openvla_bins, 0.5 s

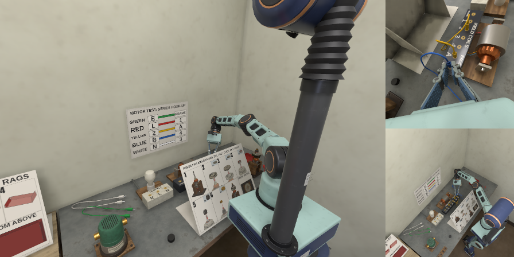R 121 209 1138, -19 92 -33, -96 -11 25, 11. Base. Camera 671, 2 -94 -34

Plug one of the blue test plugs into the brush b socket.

128 136 132 128 128 128 0 128 128 128
